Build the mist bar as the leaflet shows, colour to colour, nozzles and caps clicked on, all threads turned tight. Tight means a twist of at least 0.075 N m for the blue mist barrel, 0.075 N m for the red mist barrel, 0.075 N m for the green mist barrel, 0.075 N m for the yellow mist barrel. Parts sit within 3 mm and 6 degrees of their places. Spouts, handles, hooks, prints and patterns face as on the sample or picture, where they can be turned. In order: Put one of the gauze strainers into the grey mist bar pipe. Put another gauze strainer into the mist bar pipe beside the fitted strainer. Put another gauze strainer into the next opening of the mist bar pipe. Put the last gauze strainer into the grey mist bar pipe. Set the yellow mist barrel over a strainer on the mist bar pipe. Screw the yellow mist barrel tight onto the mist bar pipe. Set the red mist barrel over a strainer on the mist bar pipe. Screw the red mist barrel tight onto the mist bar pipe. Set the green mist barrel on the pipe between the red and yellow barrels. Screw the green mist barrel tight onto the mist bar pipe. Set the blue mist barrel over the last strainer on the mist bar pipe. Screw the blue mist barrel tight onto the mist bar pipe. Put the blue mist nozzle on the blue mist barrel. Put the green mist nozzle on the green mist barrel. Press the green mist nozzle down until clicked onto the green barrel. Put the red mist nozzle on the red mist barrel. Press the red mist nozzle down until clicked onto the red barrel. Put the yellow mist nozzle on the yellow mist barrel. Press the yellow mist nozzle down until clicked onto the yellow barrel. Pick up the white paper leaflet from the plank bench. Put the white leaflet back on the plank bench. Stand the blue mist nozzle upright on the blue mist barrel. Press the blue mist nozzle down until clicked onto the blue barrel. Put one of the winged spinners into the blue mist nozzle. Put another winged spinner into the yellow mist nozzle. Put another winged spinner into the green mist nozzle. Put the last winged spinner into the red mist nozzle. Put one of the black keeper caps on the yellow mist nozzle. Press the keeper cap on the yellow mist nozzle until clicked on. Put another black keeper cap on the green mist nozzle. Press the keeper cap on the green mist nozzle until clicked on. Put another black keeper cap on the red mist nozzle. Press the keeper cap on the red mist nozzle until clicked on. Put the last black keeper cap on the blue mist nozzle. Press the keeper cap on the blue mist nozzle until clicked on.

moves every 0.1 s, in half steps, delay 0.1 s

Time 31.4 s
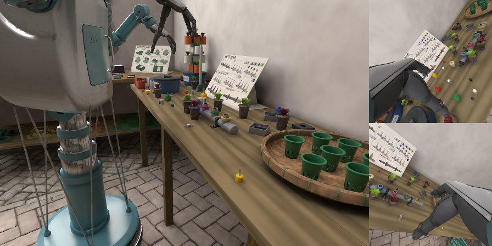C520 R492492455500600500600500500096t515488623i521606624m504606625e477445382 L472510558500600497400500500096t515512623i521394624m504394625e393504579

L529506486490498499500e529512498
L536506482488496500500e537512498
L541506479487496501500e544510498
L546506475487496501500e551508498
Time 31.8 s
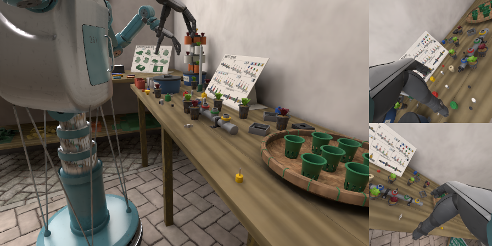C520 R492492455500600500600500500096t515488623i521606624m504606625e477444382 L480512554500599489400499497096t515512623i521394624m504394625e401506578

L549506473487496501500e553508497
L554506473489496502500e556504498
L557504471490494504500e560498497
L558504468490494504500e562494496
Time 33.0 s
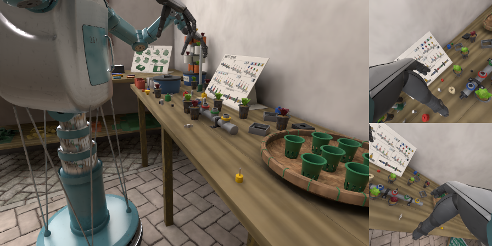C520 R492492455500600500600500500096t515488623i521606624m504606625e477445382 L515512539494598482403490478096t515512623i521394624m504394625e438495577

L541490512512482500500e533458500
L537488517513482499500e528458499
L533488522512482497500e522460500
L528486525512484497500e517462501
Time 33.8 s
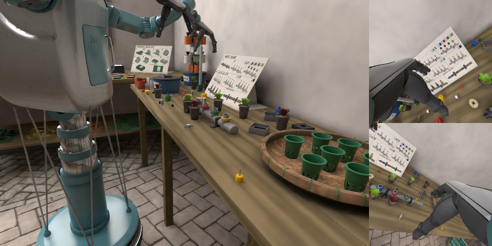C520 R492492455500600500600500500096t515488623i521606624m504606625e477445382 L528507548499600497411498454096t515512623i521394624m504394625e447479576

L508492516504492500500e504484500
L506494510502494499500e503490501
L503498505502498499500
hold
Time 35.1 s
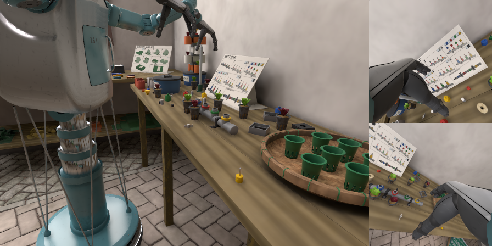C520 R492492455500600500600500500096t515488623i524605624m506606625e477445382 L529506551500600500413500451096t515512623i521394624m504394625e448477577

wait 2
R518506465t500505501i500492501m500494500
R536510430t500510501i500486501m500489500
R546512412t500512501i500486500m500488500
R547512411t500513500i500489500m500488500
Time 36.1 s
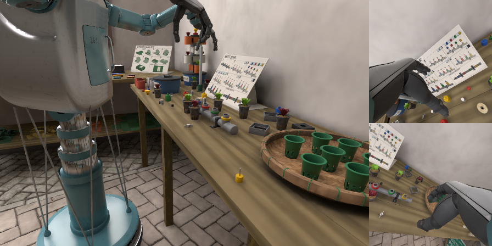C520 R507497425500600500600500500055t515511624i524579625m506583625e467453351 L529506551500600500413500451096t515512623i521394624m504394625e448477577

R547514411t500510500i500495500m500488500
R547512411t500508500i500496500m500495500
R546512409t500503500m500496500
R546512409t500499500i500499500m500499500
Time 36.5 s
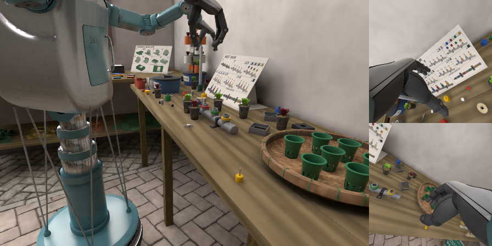C520 R518500406500600500600500500033t515522625i524571625m506571625e458458339 L529506551500600500413500451096t515512623i521394624m504394625e448477577

R546514409t500504499i500497499m500496499e465512468
R549514410t500502500i500499500m500499500e468508473
R549514410t500504500i500498500m500498500e474510478 L500500500
R547514411t500500501i500501500m500501500e480510484
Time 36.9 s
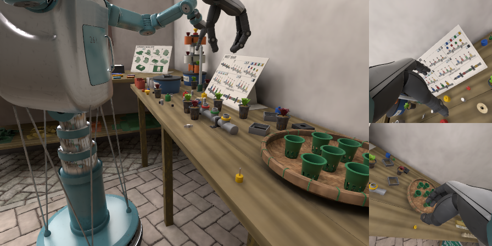C520 R528502386500600500600500500029t515524624i524568625m506568625e451460333 L529506551500600500413500451096t515512623i521394624m504394625e447477577

R545512414i500501500
R539510423t500499500
R523506454
R508502486
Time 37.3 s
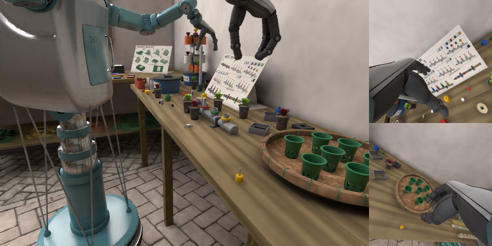C520 R536505370500600500600500500030t515524625i524569625m506569625e449462332 L529506551500600500413500451096t515512623i521394624m504394625e448477577

R500500500
hold
hold
R501508502e502514499 L500508500e503520498
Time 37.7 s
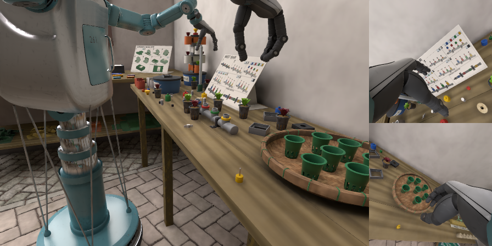C520 R537505368500600500600500500030t515524625i524569625m506569625e449462332 L529506551500600500413500451096t515512623i521394624m504394625e448477577

R501524502e506538498 L503524501e507544496
R502540499e507558496 L503540501e510562496
R502550499e507566496 L502548499e510570496
R500558500e507568496 L500556500e508572497
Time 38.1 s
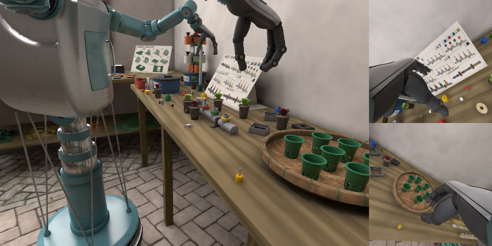C520 R537513368500600500600500500030t515524625i524569625m506569625e450473331 L530514551500600500413500451096t515512623i521394624m504394625e449489576

R500554500501500502500e507562496 L500554500e508564497
R501544502e507556496 L500546500e509556499
R500540500e507552496 L502540499e509554499
R500538500e506550494 L500538500e509552499
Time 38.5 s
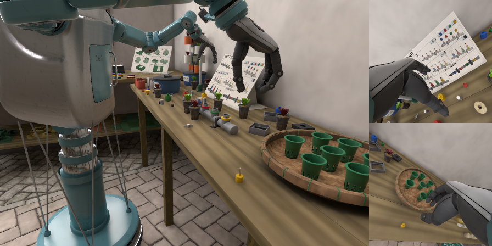C520 R537524368499600500600501500030t515524625i524569625m506569625e452486330 L530524551500600500413500451096t515512623i521394624m504394625e450502576

R500540500e506550494 L500540500e509552499
R500540500e506552494 L500540500e509552499
R500538500e506552494 L500540500e509554499
R500538500e506554494 L498538501e509556499
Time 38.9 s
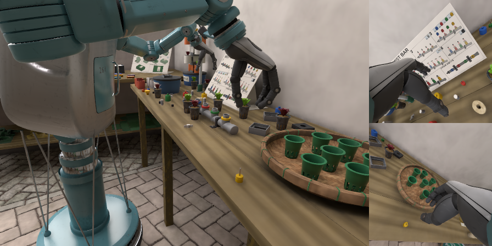C520 R538532368499600500600501500030t515524625i524569625m506569625e453497329 L530533551500600500413500451096t515512623i521394624m504394625e452514576

R497530499499500498500e506552494 L498530501e513554499
R497516499e505542497 L497516499e514544496
Re504522500 Le508524495
R498498501
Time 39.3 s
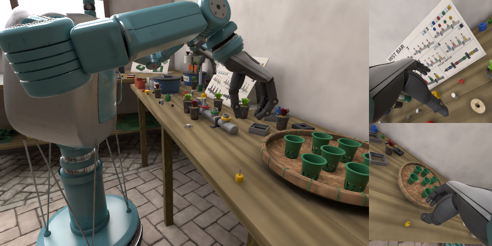C520 R537536368500600500600500500030t515524625i524569625m506569625e454505328 L529537551500600500413500451096t515512623i521394624m504394625e454523575

hold
hold
hold
hold
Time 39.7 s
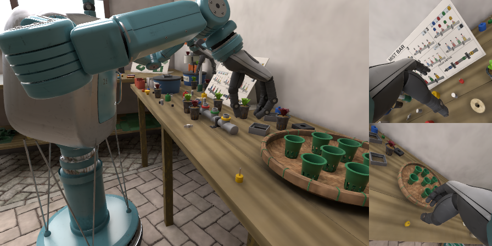C520 R537536368500600500600500500030t515524625i524569625m506569625e454505328 L529537551500600500413500451096t515512623i521394624m504394625e454523575

Li501500500
Lm501500500
Li502500500m502500500
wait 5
L500532500t500496501i500507501m500504500
L500564500t500491501i500513501m500510500
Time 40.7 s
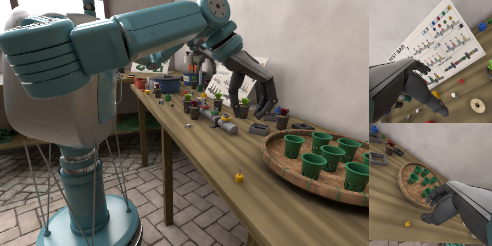C520 R537536368500600500600500500030t515524625i524569625m506569625e454505328 L529537551500600500413500451096t515512623i523394624m506394625e454523575

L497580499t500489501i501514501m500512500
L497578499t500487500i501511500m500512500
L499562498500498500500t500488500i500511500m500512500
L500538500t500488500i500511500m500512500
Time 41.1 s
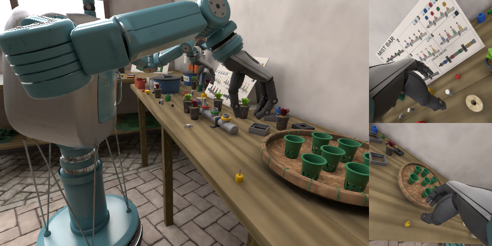C520 R537536368500600500600500500030t515524625i524569625m506569625e454505328 L529554551500600500413500450072t515497624i524412626m506409625e448529576

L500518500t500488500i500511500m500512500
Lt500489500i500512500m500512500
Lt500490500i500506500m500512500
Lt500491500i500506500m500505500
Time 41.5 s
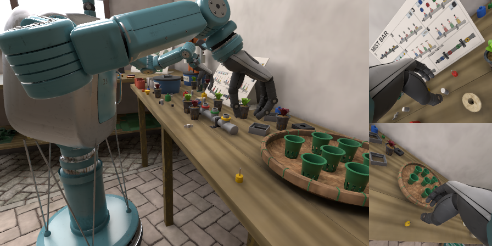C520 R537536368500600500600500500030t515524625i524569625m506569625e454505328 L529557551500600500414500450046t515485624i524425626m506422625e448530576

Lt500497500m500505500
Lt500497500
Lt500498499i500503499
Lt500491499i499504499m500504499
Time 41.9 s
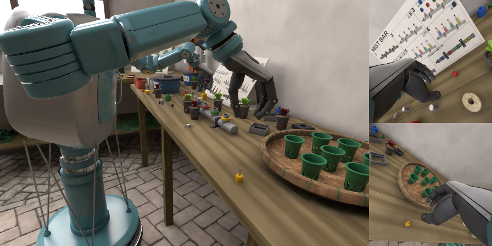C520 R537536368500600500600500500030t515524625i524569625m506569625e454505328 L529557551500600500414500450031t515477624i524431626m506431625e448530576

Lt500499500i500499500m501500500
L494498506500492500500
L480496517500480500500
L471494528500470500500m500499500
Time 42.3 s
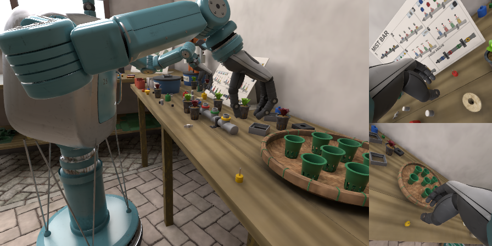C520 R537536368500600500600500500030t515524625i524569625m506569625e454505328 L528557552500600500416500446028t515475624i524431625m507431625e447529576

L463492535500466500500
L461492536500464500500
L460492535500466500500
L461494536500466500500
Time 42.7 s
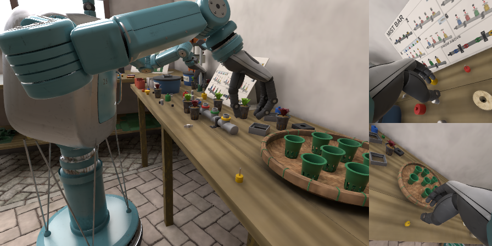C520 R537536368500600500600500500030t515524625i524569625m506569625e454505328 L520555559500600500432500427030t515476624i524431625m507431625e443528579

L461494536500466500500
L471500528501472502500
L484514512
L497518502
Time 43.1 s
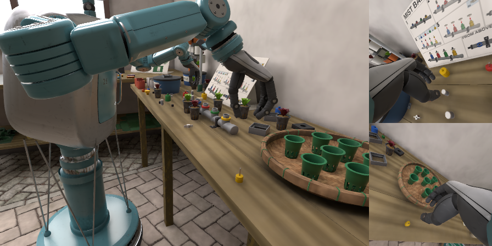C520 R537536368500600500600500500030t515524625i524569625m506569625e454505328 L513554565500600500448500414030t515476624i524431625m507431625e440526580

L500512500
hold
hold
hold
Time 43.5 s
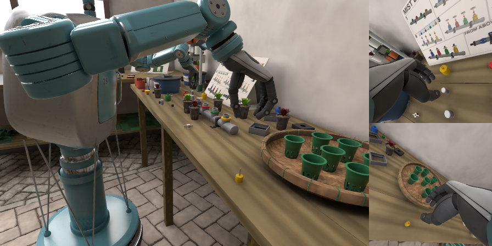C520 R537536368500600500600500500030t515524625i524569625m506569625e454505328 L513557566500600500449500414030t515476624i524431625m507431625e439527580

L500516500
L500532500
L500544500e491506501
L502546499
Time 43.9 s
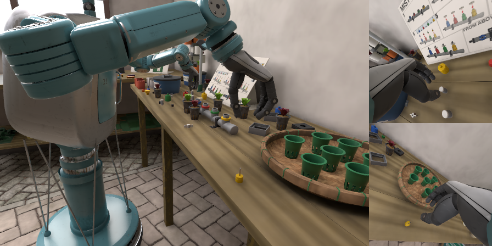C520 R537536368500600500600500500030t515524625i524569625m506569625e454505328 L513563566500600500449500414030t515476624i524431625m507431625e438528580

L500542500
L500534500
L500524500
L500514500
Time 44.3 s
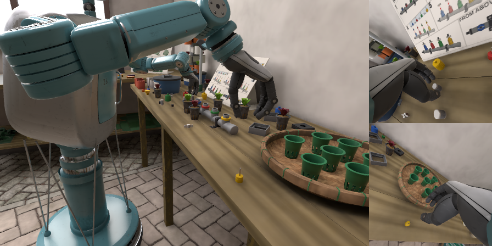C520 R537536368500600500600500500030t515524625i524569625m506569625e454505328 L513570566500600500449500414030t515476624i524431625m507431625e437530580

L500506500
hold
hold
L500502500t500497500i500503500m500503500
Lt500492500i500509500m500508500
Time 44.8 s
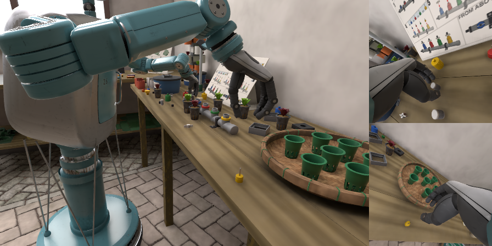C520 R537536368500600500600500500030t515524625i524569625m506569625e454505328 L513571566500600500449500414029t515475624i524431625m507431625e436531580

Lt500488500i500512500m500512500
Lt500497499i500502499m500502499
Lt500501500i500502500m500501500
Lt500501500m500501500
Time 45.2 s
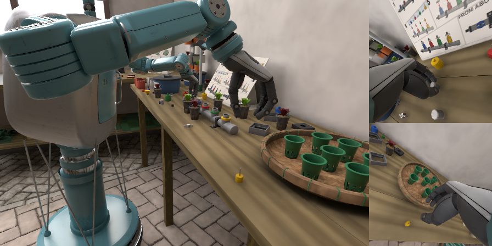C520 R537536368500600500600500500030t515524625i524569625m506569625e454505328 L513571566500600500449500414014t515468624i524439625m507438625e436531580

Lt500495499i499504499m500504499
L500498500t500499500i500503500m500502500
L500484500t500499500i500503500m500503500
L502470499500504500500t500497500i500501500m500501500
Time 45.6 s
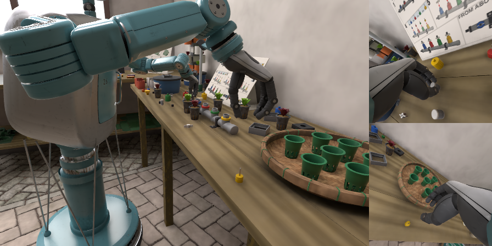C520 R537536368500600500600500500030t515524625i524569625m506569625e454505328 L513571566500600500449500414011t515467624i524441626m507441625e436531580

L511468495500516500500t501492498i499503499m499503499
L521472492500530500500t501488496i499504498m499504498
L531476485499536498500t501490497
L537476479499538498500t501490497i499507498m500506498
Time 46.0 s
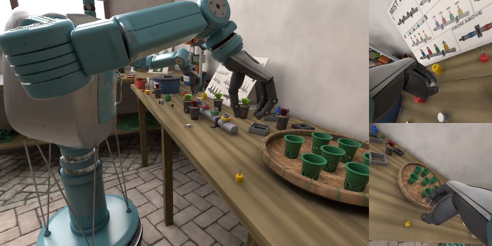C520 R537536368500600500600500500030t515524625i524569625m506569625e454505328 L517564564500600500434500425008t515464624i524442625m506442625e437527581

L539476475500538500500
L539476473500536500500m500505498
L536476467500536500500
L532476465500538500500
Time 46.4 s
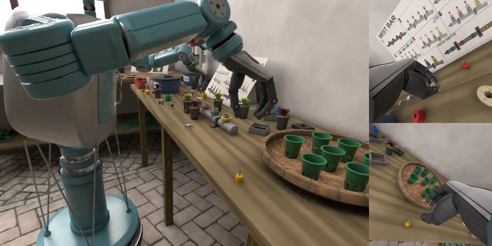C520 R537536368500600500600500500030t515524625i524569625m506569625e454505328 L524559559500600500418500443007t515465624i524442625m506443625e441527580

L529476463499538498500
L524478459499536498500
L519478455500536500500
L510478453500538500500
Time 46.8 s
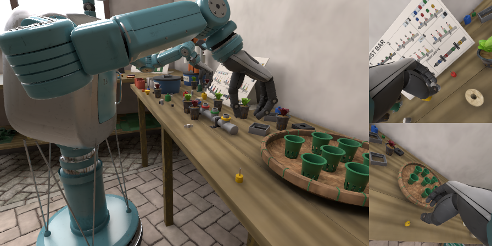C520 R537536368500600500600500500030t515524625i524569625m506569625e454505328 L530554550500600500405500468007t515465624i524442625m506443625e445528578

L503478453500538500500
L498480452500536500500
L492482450499536498500
L488484451499538498500
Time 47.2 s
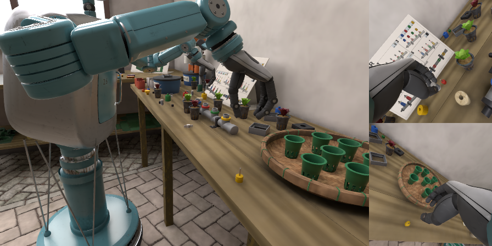C520 R537536368500600500600500500030t515524625i524569625m506569625e454505328 L530549538500600500400500499007t515465624i524442625m506443625e449527576

L482484452500538500500
L479486452498538501500
L475488454498536501500
L474488455500536500500
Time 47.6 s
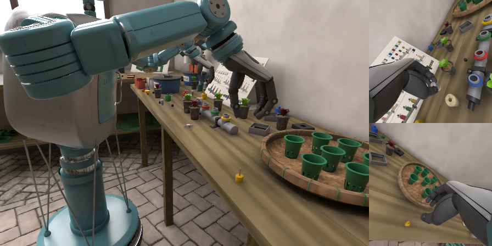C520 R537536368500600500600500500030t515524625i524569625m506569625e454505328 L526546528501600500404501527007t515465624i524443625m506443625e450527576

L474490455500538500500
L474492455498538501500
L474494455498536501500
L475496454500536500500
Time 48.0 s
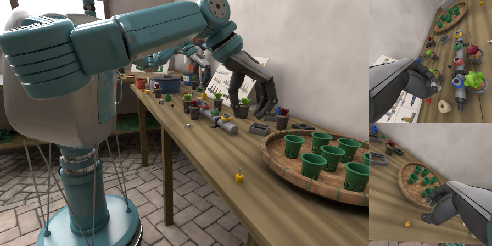C520 R537536368500600500600500500030t515524625i524569625m506569625e454505328 L520544518501600500415501552007t515465624i524443625m506443625e451527575

L479500452500538500500
L485504455500534500500
L494512473500522500500
L499520491
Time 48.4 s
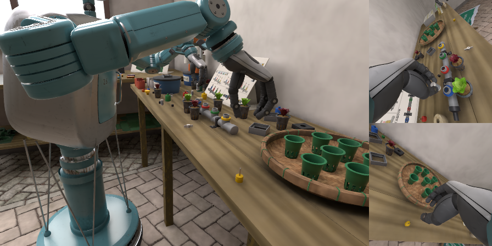C520 R537536368500600500600500500030t515524625i524569625m506569625e454505328 L517545510501600500429501571007t515465624i524443625m506443625e454529572

L500516500
L498506501
hold
L500500500
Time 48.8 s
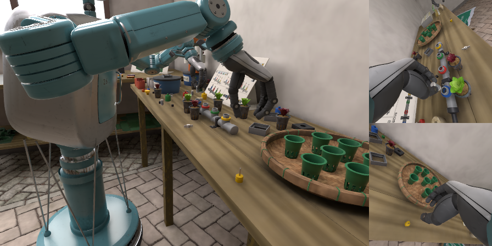C520 R537536368500600500600500500030t515524625i524569625m506569625e454505328 L516547510501600500430501571007t515465624i524443625m506443625e453530573

L500502500
L502514499501500502500
L503526501
L503530501
L500530500
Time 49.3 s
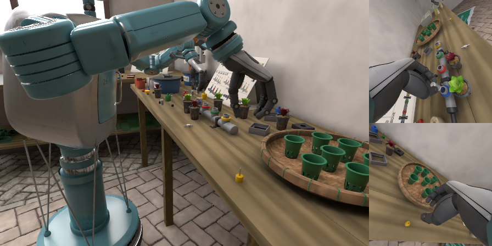C520 R537536368500600500600500500030t515524625i524569625m506569625e454505328 L517550509500600500430500571007t515465624i524443625m506443625e453531572

L500524500
L500514500500502500500
L500508500498514501500
L500506500498530501500
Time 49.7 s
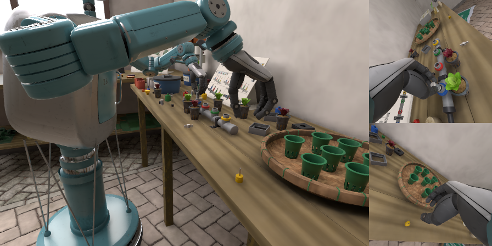C520 R537536368500600500600500500030t515524625i524569625m506569625e454505328 L517555510500600500431500573007t515465624i524443625m506443625e451532572

L500504500500536500500
L500504500500534500500
L500502500500522500500
hold
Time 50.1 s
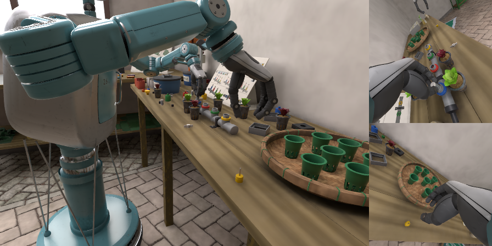C520 R537536368500600500600500500030t515524625i524569625m506569625e454505328 L517556510500600500449500586007t515465624i524443625m506443625e453532571

hold
L500508500t500493498i499505498m500503499
L500516500t500498499i499502499m500501499
L500518500t500501500i500499500m500499500
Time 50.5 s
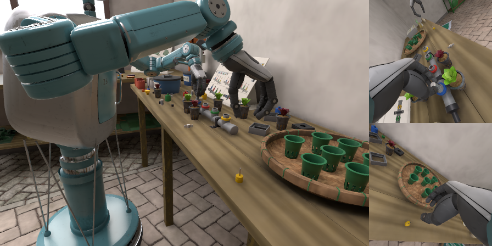C520 R537536368500600500600500500030t515524625i524569625m506569625e454505328 L517558510499600500452500588007t515465624i524443625m506443625e453533571

L500514500t500501500i500498500m500499500
L500508500t500501500i500498500m500498500
L500500500t500502500i500498500m500497500
L500486500t500506500i500493500m500492500
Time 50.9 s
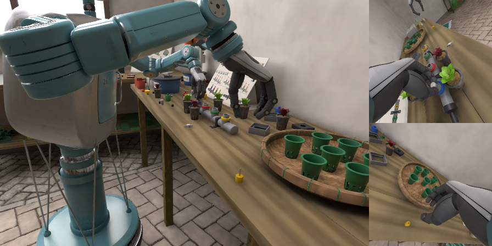C520 R537536368500600500600500500030t515524625i524569625m506569625e454505328 L517560509500600500452500588012t515467624i524440625m506441625e453533571

L500468500t500509500i500491500m500490500
L498444497500492500500t500506500
L496428493500482500500
L489424486500472500500e516468506
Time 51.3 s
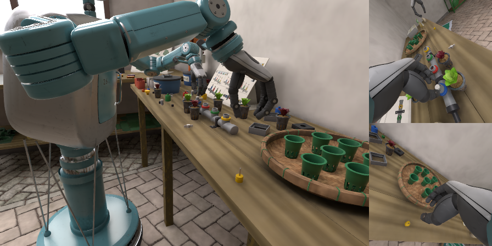C520 R537536368500600500600500500030t515524625i524569625m506569625e454505328 L517551509500600500448500586028t515475624i524432625m506431625e455530571

L483432480500470500500
L487458487500480500500
L497486495500492500500
L500500500
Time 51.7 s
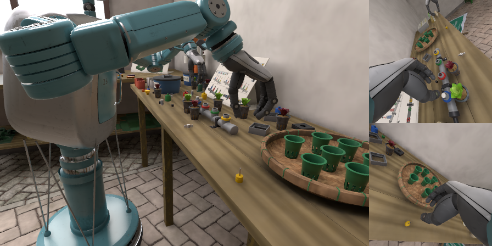C520 R537536368500600500600500500030t515524625i524569625m506569625e454505328 L514539506500600500434500575029t515475624i524431625m506430625e458526572

hold
B500500501
B498500509
B493499524
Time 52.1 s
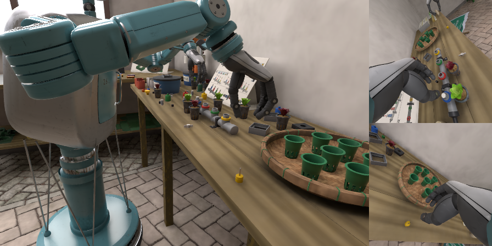C520 R537536368500600500600500500030t515524625i524569625m506569625e455505329 L514540507500600500434500575029t515475624i524431625m506430625e456526572

B489498540
B486497553
B483496562
B482496566
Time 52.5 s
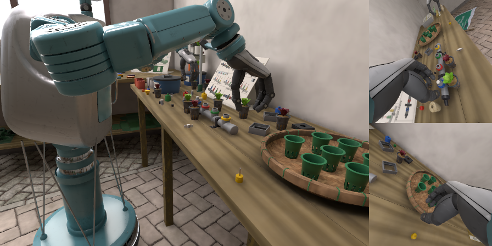C520 R542536384500600500599500511030t515524625i524569625m506569625e463505335 L503540519500600500426500567029t515475624i524431625m506430625e439526578

B483496564
B485496558
B487497549
B491498535
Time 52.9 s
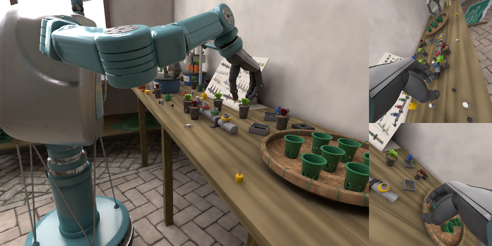C520 R545536414500600500595500530030t515524625i524569625m506569625e478505350 L480540538500600500414500552029t515475624i524431625m506430625e406526583

B495499518
hold
hold
hold
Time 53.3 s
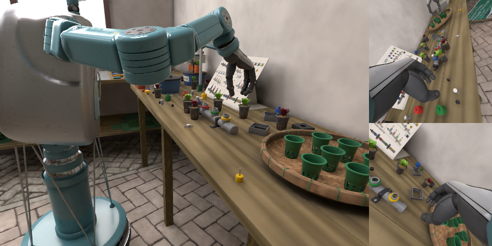C520 R544536424500600500593500537030t515524625i524569625m506569625e482505356 L472540543500600500411500546029t515475624i524431625m506430625e395526583

hold
hold
L497526492500488500500
L494552483500476500500
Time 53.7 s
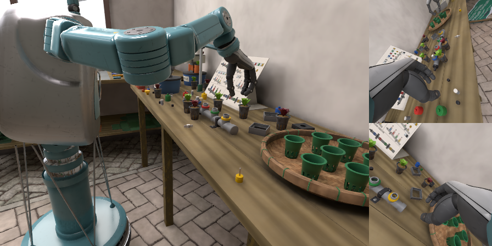C520 R545536423500600500593500537030t515524625i524569625m506569625e482505356 L472540543500600500411500545029t515475624i524431625m506430625e395526583

L490564478500472500500
L492564479502474499500
L494552487502484499500
L497536495
